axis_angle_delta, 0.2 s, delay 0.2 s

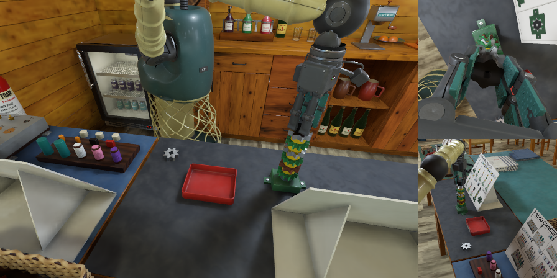R 925 -293 227, 0 0 -100, 4 -100 0, 37. Camera 1096 -759 500, -60 53 -60, 67 75 0

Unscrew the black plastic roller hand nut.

position: -0.1 0.0 0.2; rotation: 0.27 0.85 -0.46 0.6; gripper: 5.6
